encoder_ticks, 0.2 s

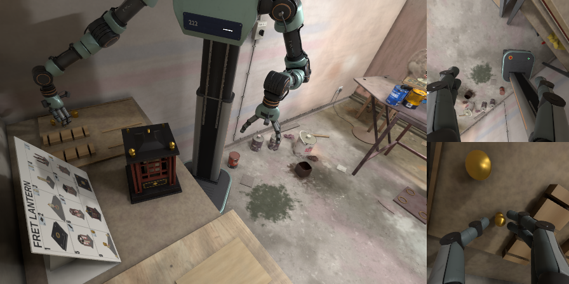R joints 11 45 38 54 -66 -116, 348 -640 887, 1 6 -100, 24 97 6, 30, tips 0 -24 145, 12 23 146, -12 24 146. L joints -25 26 137 24 -108 109, 270 285 1056, 0 0 -100, 0 -100 0, 126, tips 0 75 145, 12 -74 147, -12 -74 147. Torso joints 945. Base. Camera 1062 239 1669, -73 -13 -67, -27 96 11
2170,2559,2479,2657,1301,730,30,0,-24,145,12,23,146,-12,24,146,1760,2343,3606,2327,823,3293,126,0,75,145,12,-74,147,-12,-74,147,945,0,0,2048

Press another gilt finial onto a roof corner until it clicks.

2189,2549,2448,2647,1313,714,23,0,-20,145,12,18,146,-12,20,146,1760,2343,3606,2327,823,3293,126,0,75,145,12,-74,147,-12,-74,147,945,0,0,2048
